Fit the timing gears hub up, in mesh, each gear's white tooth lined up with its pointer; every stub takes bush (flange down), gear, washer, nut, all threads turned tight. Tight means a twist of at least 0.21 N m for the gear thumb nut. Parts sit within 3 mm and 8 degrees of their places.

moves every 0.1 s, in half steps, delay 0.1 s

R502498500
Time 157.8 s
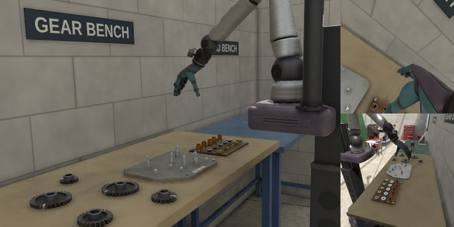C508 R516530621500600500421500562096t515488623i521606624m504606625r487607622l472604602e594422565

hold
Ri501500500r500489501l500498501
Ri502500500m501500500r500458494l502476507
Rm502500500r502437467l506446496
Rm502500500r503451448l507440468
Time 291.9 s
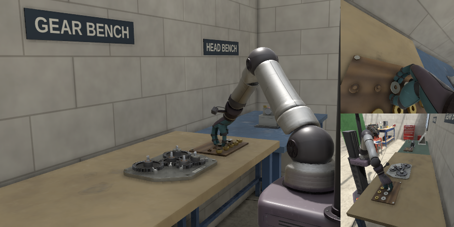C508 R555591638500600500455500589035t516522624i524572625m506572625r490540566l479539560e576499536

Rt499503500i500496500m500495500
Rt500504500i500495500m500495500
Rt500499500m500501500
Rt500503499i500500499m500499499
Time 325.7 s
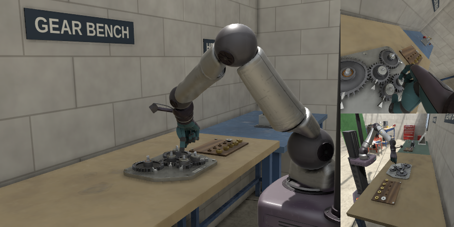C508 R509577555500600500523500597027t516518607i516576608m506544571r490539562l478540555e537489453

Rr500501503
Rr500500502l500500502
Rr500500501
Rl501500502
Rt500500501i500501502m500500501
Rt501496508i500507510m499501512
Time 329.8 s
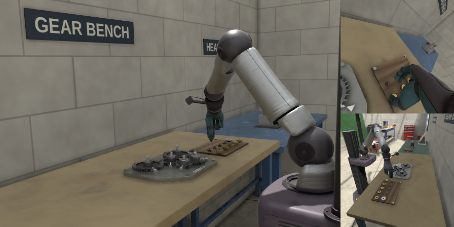C508 R542578614500600500511500599043t515518624i524576625m506575625r490540566l479540559e547488503

R578508626502492500500
R576508626500492500500r500500499
R574508626500494502500
R573508622500494502500
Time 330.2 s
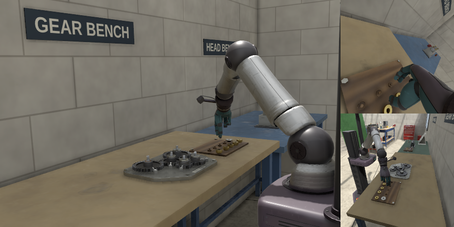C508 R555579635501600500506500600044t515517624i524576626m506576625r490540566l479540559e555494522

R570510616502494502500
R563516601
R550524583
R533528554
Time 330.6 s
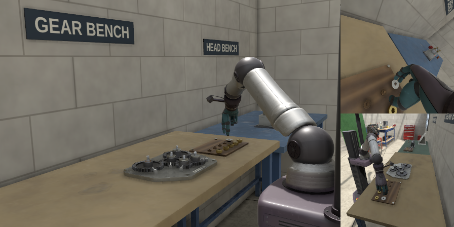C508 R566581654500600500503500600044t515517624i524576626m506576625r490540566l479540559e566507539

R518528530
R507518511
hold
hold
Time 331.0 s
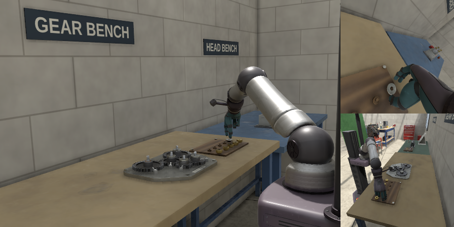C508 R570586660500600500503500600044t515517624i524576626m506576625r490540566l479540559e570515545

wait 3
R500496496
R497496494
hold
hold
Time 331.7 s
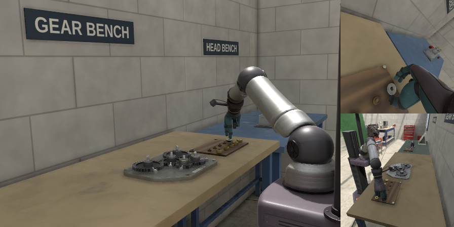C508 R570586660500600500503500600044t515517624i524576626m506576625r490540566l479540559e569515545

hold
R500508496
R500520496e490510503
R500526496
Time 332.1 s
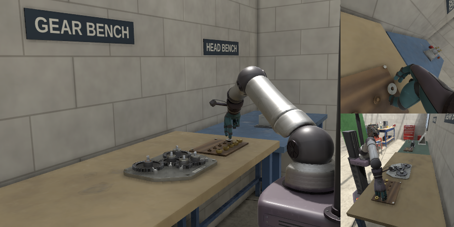C508 R569587660500600501503500600044t515517624i524576626m506576625r490540566l479540559e569515545

R500524498
R502514498
R502506498
hold
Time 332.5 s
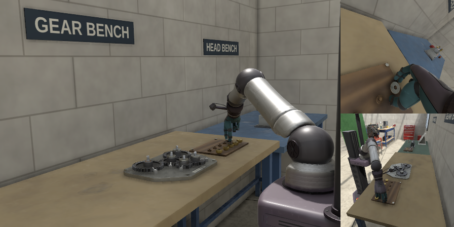C508 R569591660500600500503500600044t515517624i524576626m506576625r490540566l479540559e568516546

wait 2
Rt500505500i500494499m500496500
hold
Ri500495500m500496500
Rt500504500i500496500m500496500
